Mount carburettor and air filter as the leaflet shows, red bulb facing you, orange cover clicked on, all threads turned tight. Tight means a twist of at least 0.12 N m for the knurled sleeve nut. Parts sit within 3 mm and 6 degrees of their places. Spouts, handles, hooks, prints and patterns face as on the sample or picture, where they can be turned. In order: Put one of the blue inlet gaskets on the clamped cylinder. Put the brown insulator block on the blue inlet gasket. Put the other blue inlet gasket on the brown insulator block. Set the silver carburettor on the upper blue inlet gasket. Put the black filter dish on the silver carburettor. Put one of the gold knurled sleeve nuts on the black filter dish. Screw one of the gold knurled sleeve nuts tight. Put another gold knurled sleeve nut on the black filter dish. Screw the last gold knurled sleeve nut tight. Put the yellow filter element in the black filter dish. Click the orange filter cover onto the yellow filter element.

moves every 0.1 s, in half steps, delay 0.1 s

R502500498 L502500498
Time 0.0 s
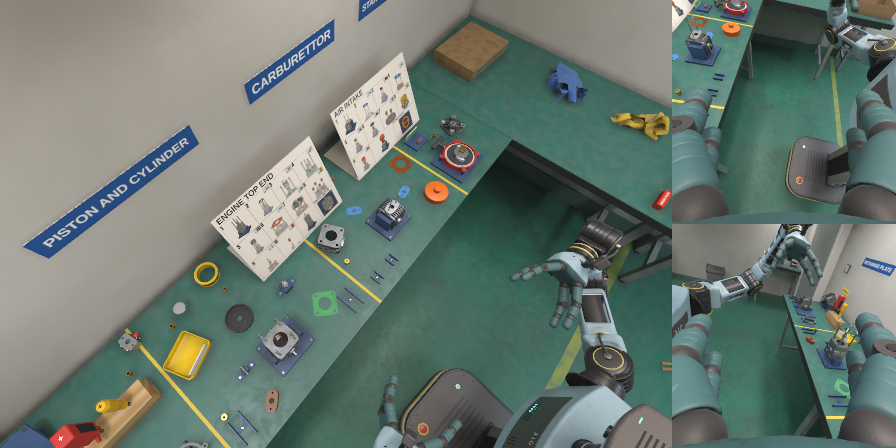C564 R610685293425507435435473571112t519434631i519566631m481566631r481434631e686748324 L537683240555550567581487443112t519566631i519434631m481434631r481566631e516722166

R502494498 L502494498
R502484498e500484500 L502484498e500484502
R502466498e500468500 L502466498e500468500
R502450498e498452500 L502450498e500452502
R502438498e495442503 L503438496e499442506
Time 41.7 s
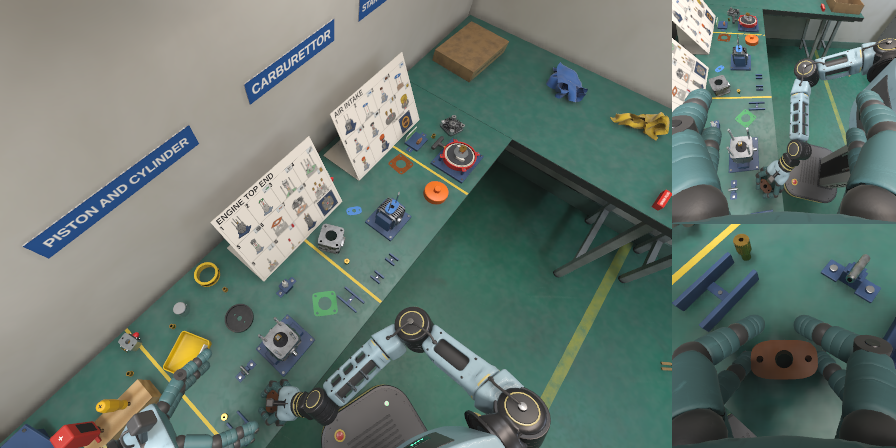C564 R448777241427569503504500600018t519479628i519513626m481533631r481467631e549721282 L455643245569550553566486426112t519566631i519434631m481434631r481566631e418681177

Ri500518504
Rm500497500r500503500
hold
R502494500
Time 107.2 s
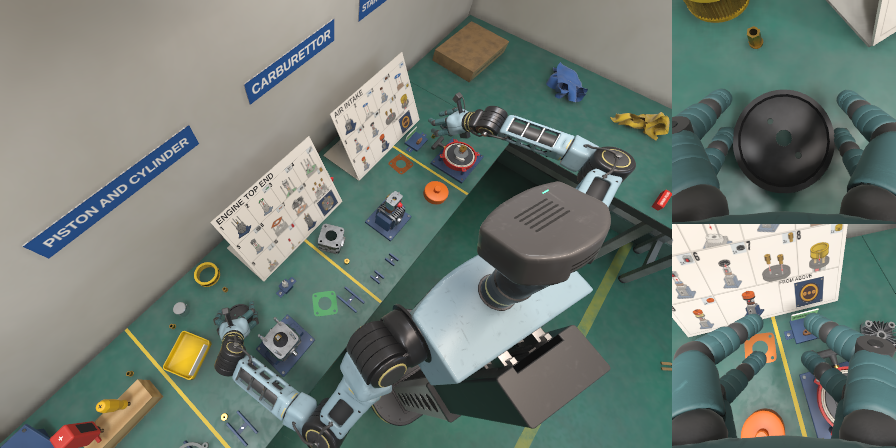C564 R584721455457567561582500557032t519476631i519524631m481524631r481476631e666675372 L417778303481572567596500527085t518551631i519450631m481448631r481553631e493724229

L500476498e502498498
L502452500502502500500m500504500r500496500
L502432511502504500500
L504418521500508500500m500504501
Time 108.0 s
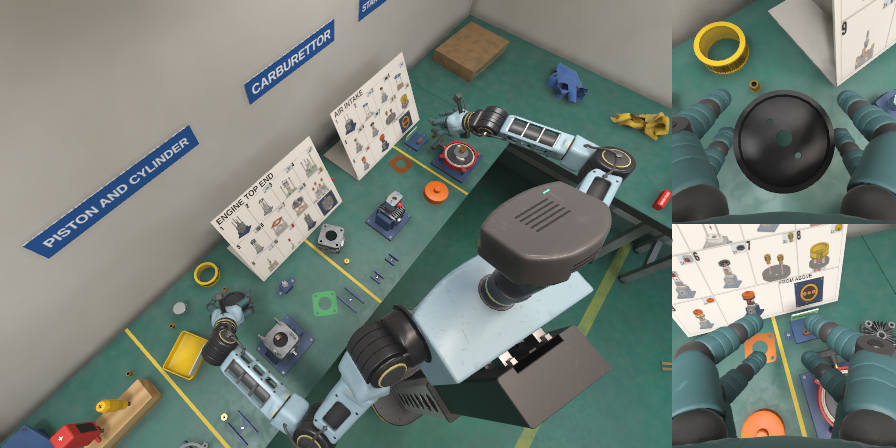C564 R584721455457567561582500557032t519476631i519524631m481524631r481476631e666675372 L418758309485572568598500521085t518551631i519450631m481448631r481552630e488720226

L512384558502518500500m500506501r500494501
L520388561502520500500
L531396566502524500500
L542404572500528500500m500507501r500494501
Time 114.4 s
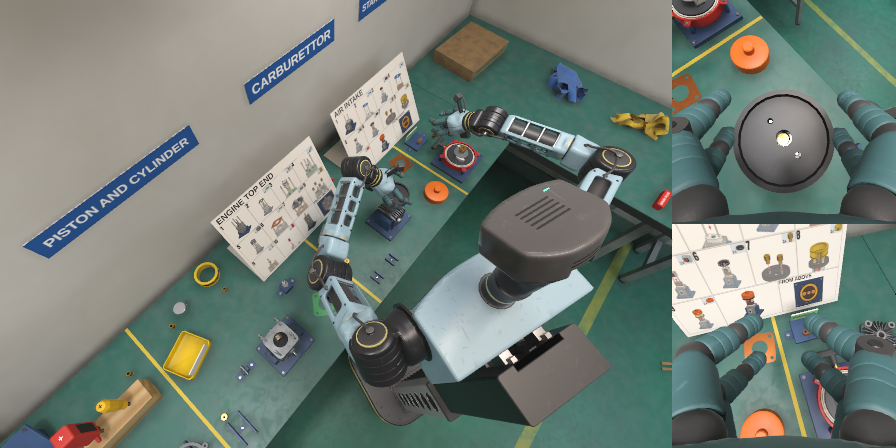C564 R584721455457567561582500557032t519476631i519524631m481524631r481476631e666675372 L548733393568572511517500401085t518551631i519450631m481449631r481551631e493709313

L500504498
L498506498
L499508496
L499510496r500485501
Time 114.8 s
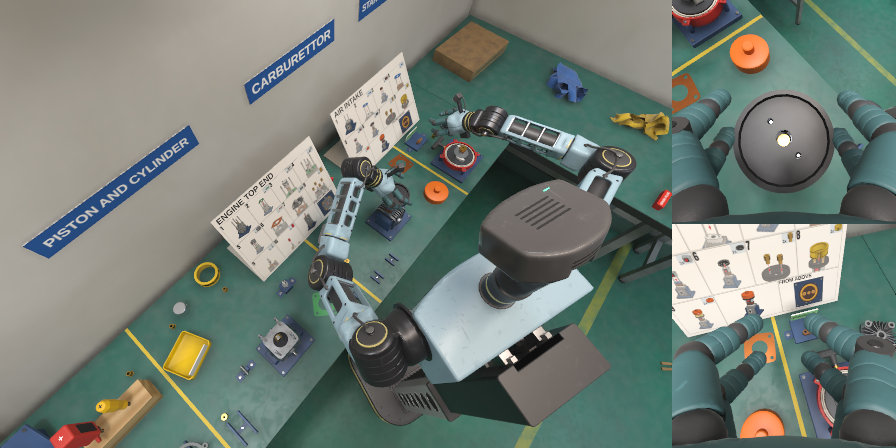C564 R584721455457567561582500557032t519476631i519524631m481524631r481476631e666675372 L548734393568572511517500401085t518551631i519450631m481449631r481551631e493709313

L499512496
L498512498m500516501
L498514498
L501512496
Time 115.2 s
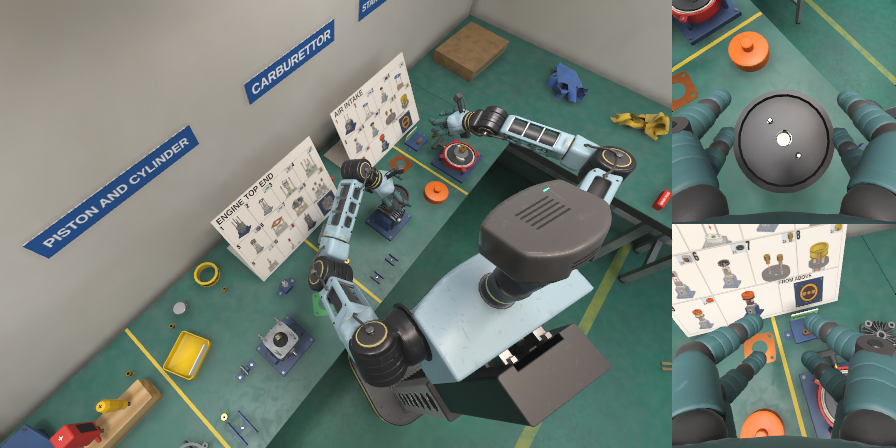C564 R584721455457567561582500557032t519476631i519524631m481524631r481476631e666675372 L548737393568572511517500401085t518551631i519450631m481449631r481551631e493710313

L501512496
L499508496
L499506496
L498498498
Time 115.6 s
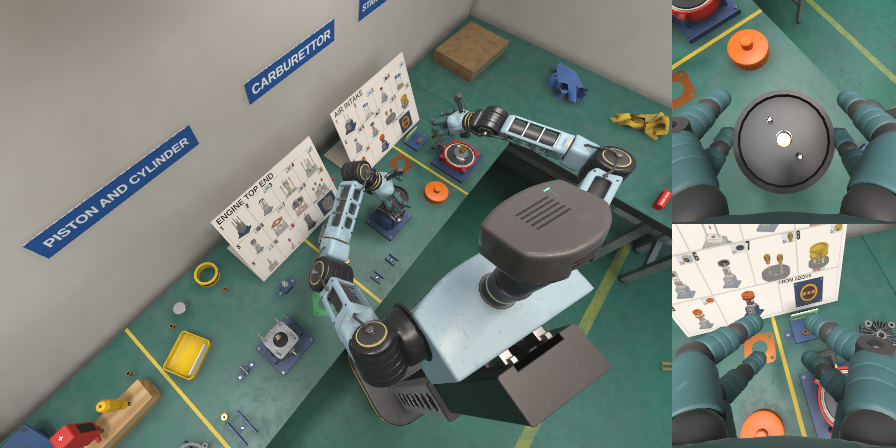C564 R584721455457567561582500557032t519476631i519524631m481524631r481476631e666675372 L548738393568572512517500401085t518551631i519450631m481449631r481551631e493710312

Lr500485502
hold
Lm500516501
Lr500484501
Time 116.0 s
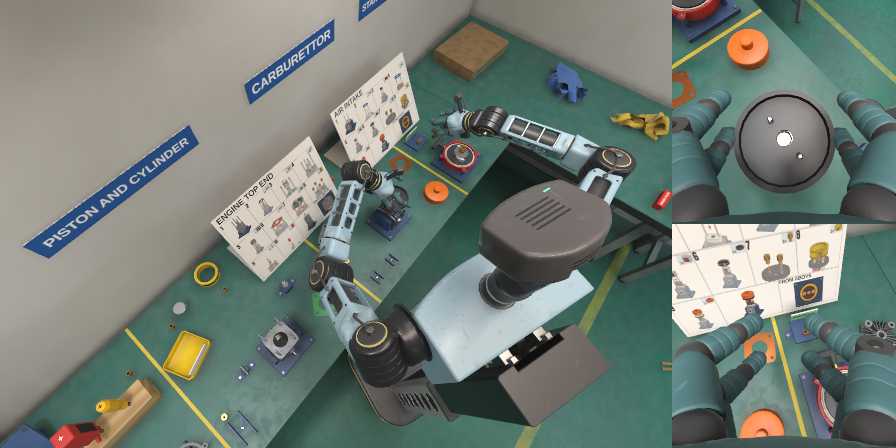C564 R584721455457567561582500557032t519476631i519524631m481524631r481476631e666675372 L548738393568572512517500401085t518551631i519450631m481449631r481552631e493710313

hold
Lt500502500i500498500m500514502r500485501
Lt500511500i500489500m500503504r500496504
Li500489500m500501504r500498504
Lm500500503r500500503
L501502496500502498500m500499502r500501501
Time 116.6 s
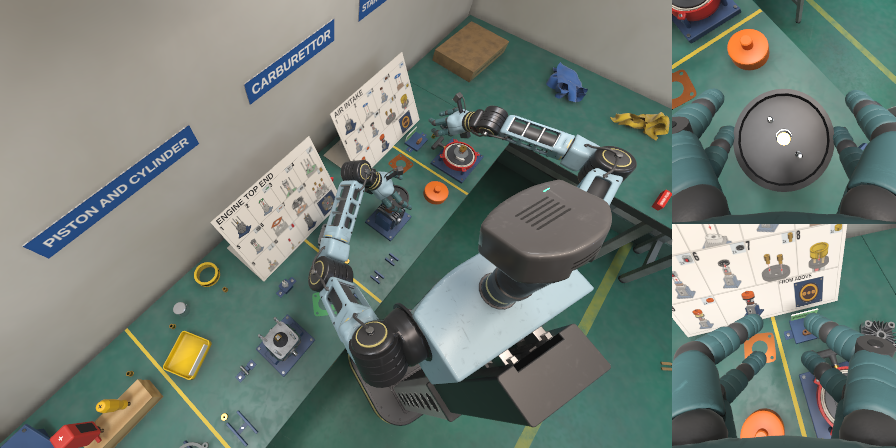C564 R584721455457567561582500557032t519476631i519524631m481524631r481476631e666675372 L548738393568572512517500401098t518557631i519444631m481448633r481552633e493710312

Lm500497500r500503500
Lm500496499r500504499
Lm500494497r500506498
Lm500494497r500506497
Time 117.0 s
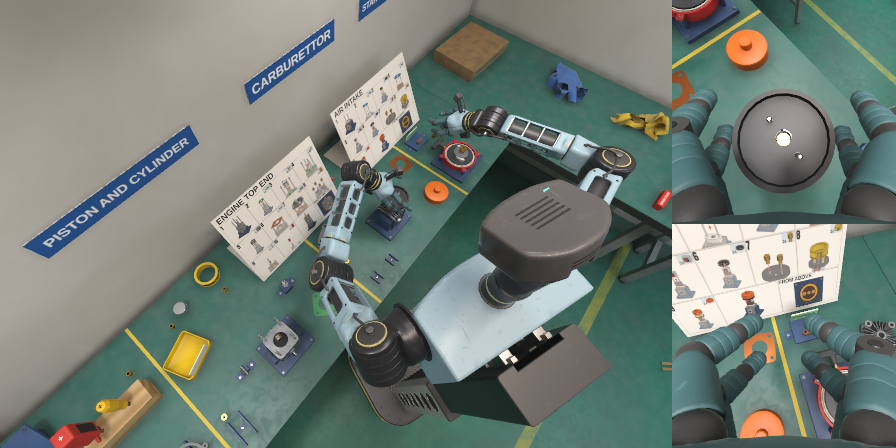C564 R584721455457567561582500557032t519476631i519524631m481524631r481476631e666675372 L548738393569572511516500401107t518562631i519438631m481445634r481555634e493710312

Lm500495498
L498498498
Lm500498499r500502499
hold
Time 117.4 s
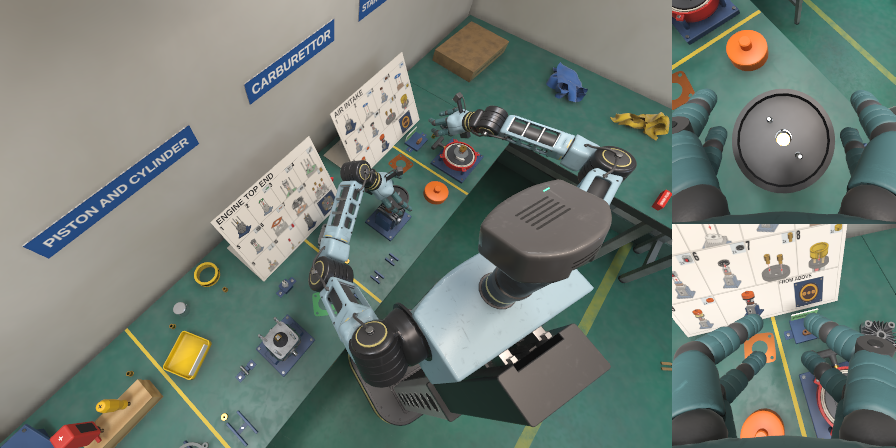C564 R584721455457567561582500557032t519476631i519524631m481524631r481476631e666675372 L548738393569572511516500401107t518562631i519438631m481439632r481561631e493710312

L499484496
L499460496
L494438501502496500500
L487428512502492500500t500499500i500501500m500501500r500499500
L474422527500482500500t500488500i500512500m500512500r500488500
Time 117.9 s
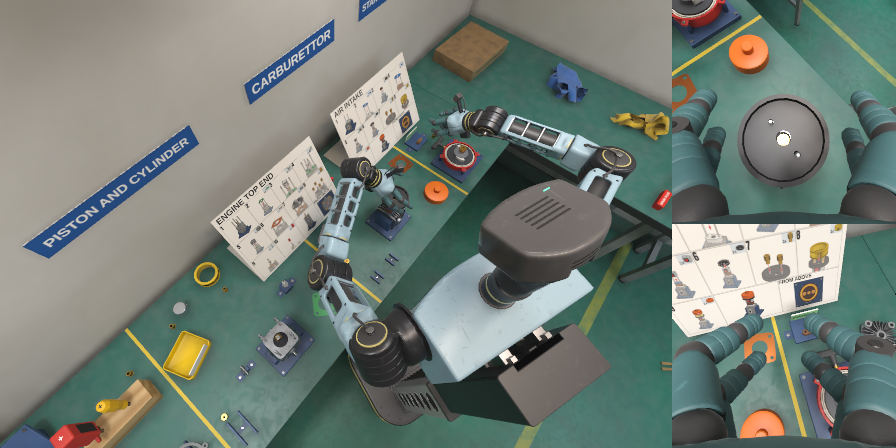C564 R584721455457567561582500557032t519476631i519524631m481524631r481476631e666675372 L548735393569572511516500401107t518562631i519438631m481438631r481562631e492709313

L458416546500474500500i500512500m500512500r500488500
L443414558500466500500t500489500i500511500m500511500r500488500
L437412565500462500500t500489500i500511500m500511500r500489500
L430410561500458500500t500489500i500512500m500512500r500488500e493446525
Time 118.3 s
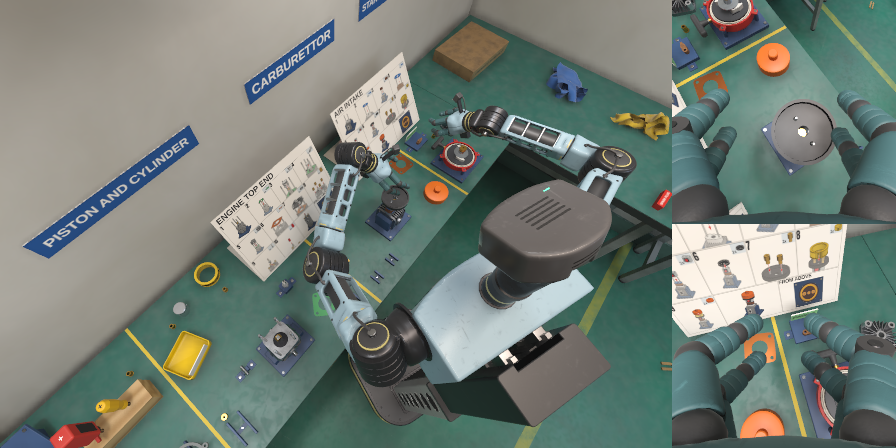C564 R584721455457567561582500557032t519476631i519524631m481524631r481476631e666675372 L542719401566572521530500405084t518550631i519449631m481449631r481551631e490702317

L423410553502456500500t500489500i500511500m500511500r500488500
L413418533502454500500t500489500i500511500m500511500r500489500
L403428506502454502500t500488500i500512500m500512500r500488500
L395444474502456502500t500488500i500512500m500512500r500488500
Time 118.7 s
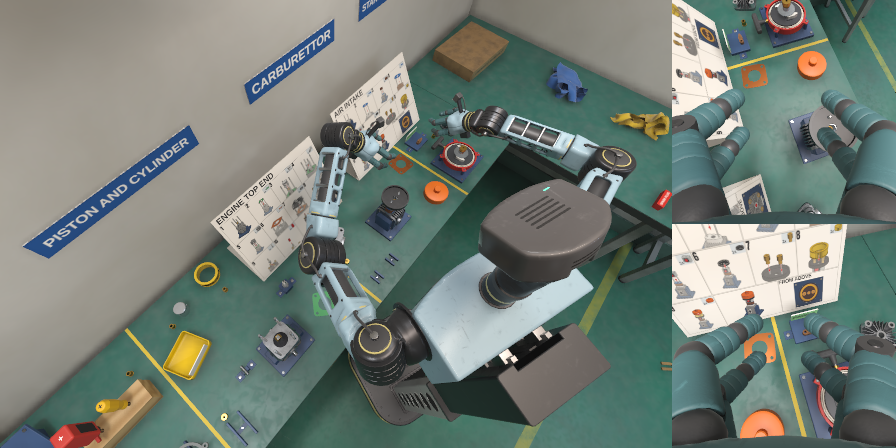C564 R584721455457567561582500557032t519476631i519524631m481524631r481476631e666675372 L528704411559572537554500416058t518536632i519462631m481462631r481537631e487693320

L393462445500460500500t500494500i500511500m500511500r500489500
L397478423500466500500t500495500i500506500m500506500r500494500e437534432
L402490410500470500500t500497499i500503499m500503499r500497499e441540422
L405498405500472500500t500492498i500509498m500509498r500491498
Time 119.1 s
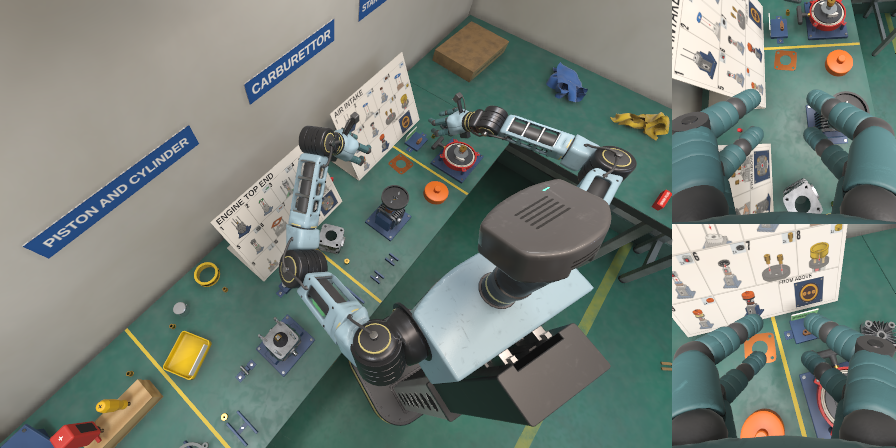C564 R584721455457567561582500557032t519476631i519524631m481524631r481476631e666675372 L512696407548572550571500430036t518526632i519474631m481473632r481526631e476695311

L408500401498474500500t500499500i500502500m500502500r500499500
L408502401498474500500t500502500
L409502399498474500500e458520406
L409502399498474500500e465516405
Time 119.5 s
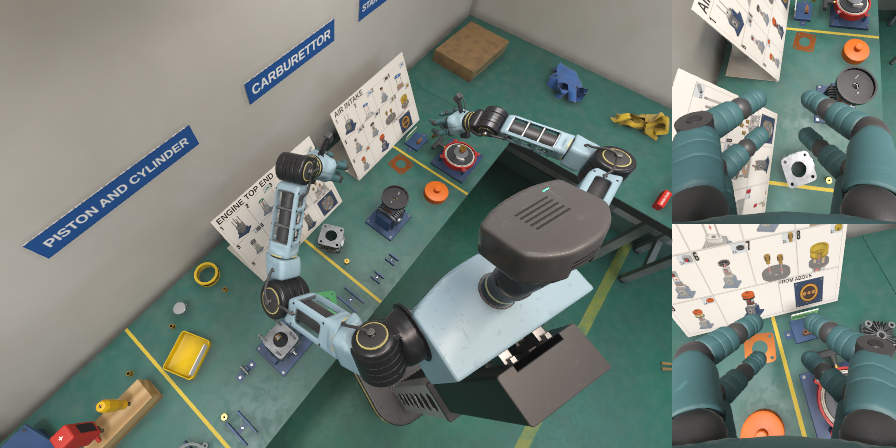C564 R584721455457567561582500557032t519476631i519524631m481524631r481476631e666675372 L495695391539572558583500444026t519521631i519479631m481478631r481521631e465701295

L406502401498474502500i500499500m500499500e469510402
L406502401498474502500e472504400
L408500401498474500500e478498399
L408502401498474500500e485496397
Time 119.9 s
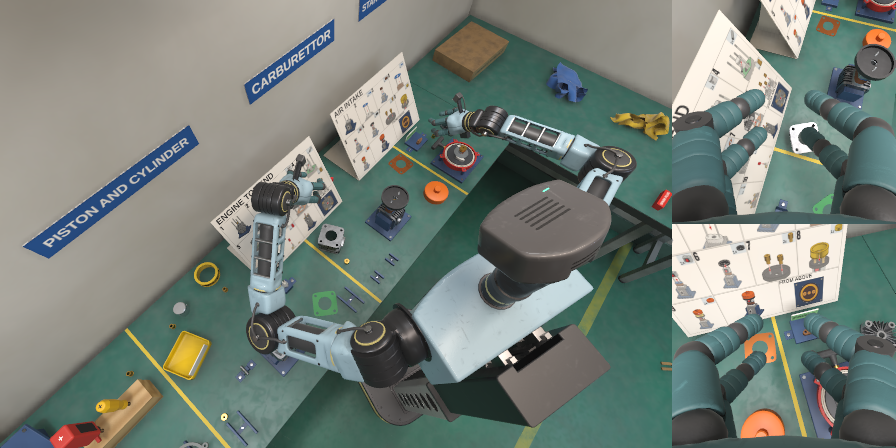C564 R584721455457567561582500557032t519476631i519524631m481524631r481476631e666675372 L476695372527572564592501460031t519524631i519477631m481477631r481523631e459703277

L408502401498474500500e491492398
L408502401498474502500e498490402
L408500401498474502500e505492409
L408500403498474502500e513498419
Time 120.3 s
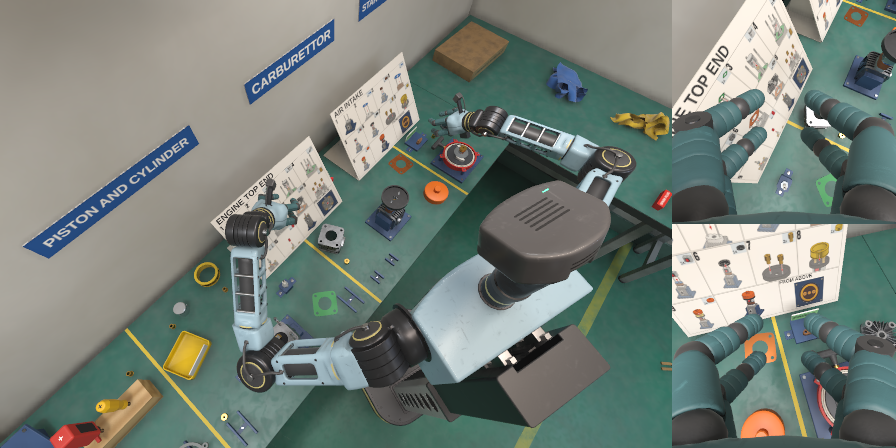C564 R584721455457567561582500557032t519476631i519524631m481524631r481476631e666675372 L459695355517572567597500476031t519524631i519477631m481477631r481523631e457703258

L410502404498474500500e520506433
L408502401498474500500e524514446
L408504401498472500500e525518456
L411508400498472502500e526520463
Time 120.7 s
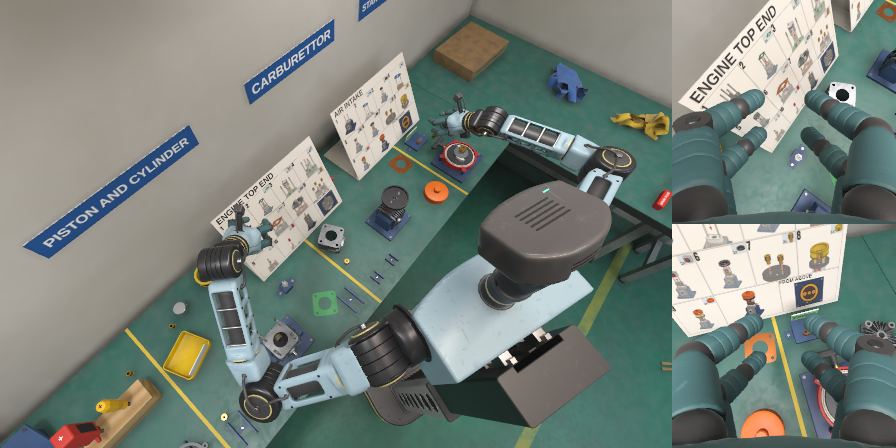C564 R584721455457567561582500557032t519476631i519524631m481524631r481476631e666675372 L443695339506572569600500492031t519524631i519477631m481477631r481523631e460704245

L413512398498470502500e527522469
L418518393498470502500e530524472
L423522390498468500500e532526474
L429530389496466499500e536526475
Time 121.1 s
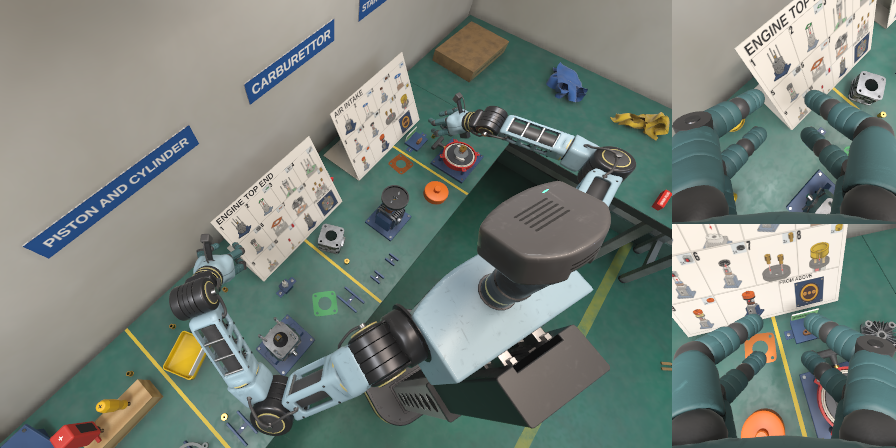C564 R584721455457567561582500557032t519476631i519524631m481524631r481476631e666675372 L428696324495572569600500507031t519524631i519477631m481477631r481523631e466708240

L435538388496466499500
L444546386496466499500
L450552385498464500500
L459558385498464500500
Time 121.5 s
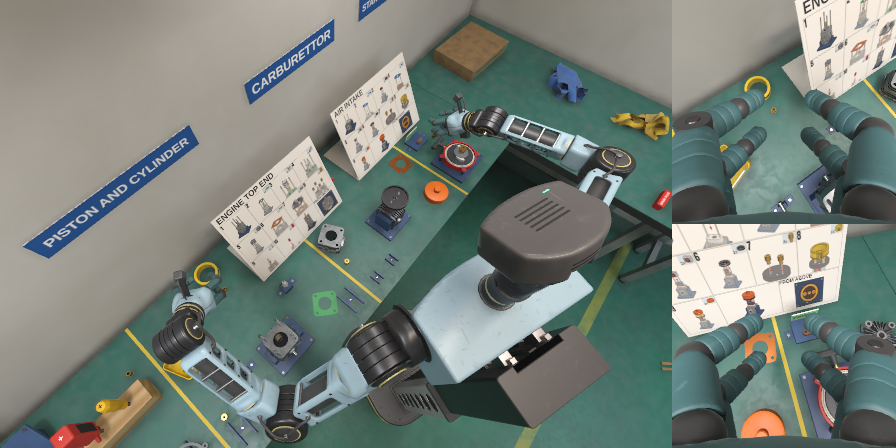C564 R584721455457567561582500557032t519476631i519524631m481524631r481476631e666675372 L414702302481573566596500529031t519524631i519477631m481477631r481523631e472713235

L467566385498464502500
L477574385498464500500
L485578387498464500500e572538488
L494584391496464499500e577538494
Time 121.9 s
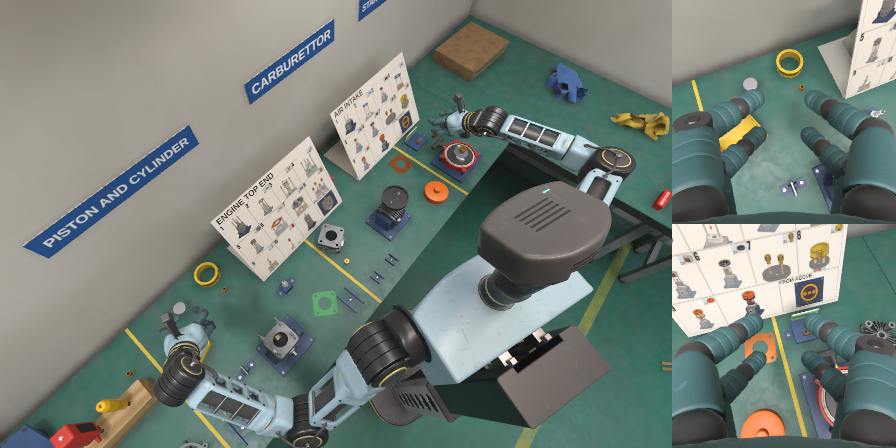C564 R584721455457567561582500557032t519476631i519524631m481524631r481476631e666675372 L407713283467573560587500549031t519524631i519477631m481477631r481523631e483719231

L502588394496464499500e580536496
L511592398496464499500e584534497
L517594399498466500500e585530501
L522598403498468500500e584526507
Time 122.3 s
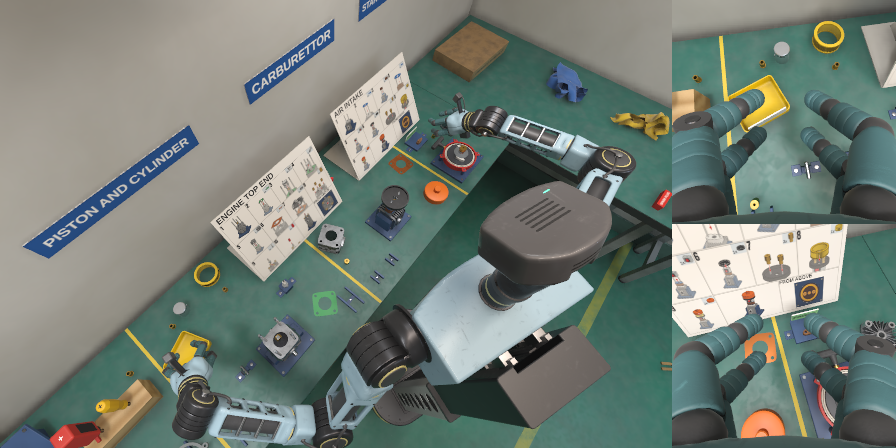C564 R584721455457567561582500557032t519476631i519524631m481524631r481476631e666675372 L406727264455573551575500566031t519524631i519477631m481477631r481523631e496726230

L528598406498468500500e581522513
L529598408498468500500e576518516
L529596412498468500500e570516519
L527590418498470500500e558512518
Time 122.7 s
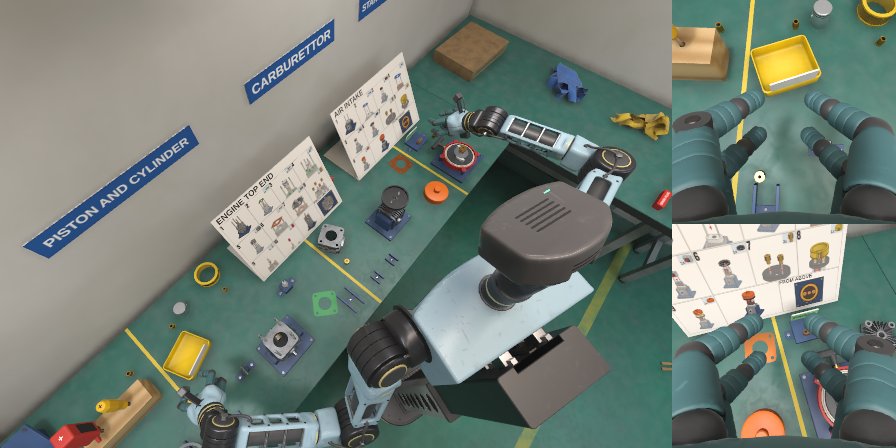C564 R584721455457567561582500557032t519476631i519524631m481524631r481476631e666675372 L410744247446573541561500579031t519524631i519477631m481477631r481523631e511730232

L526582424498474498500e546508516
L521566437498478500500
L516552450500482500500
L511534468500488500500
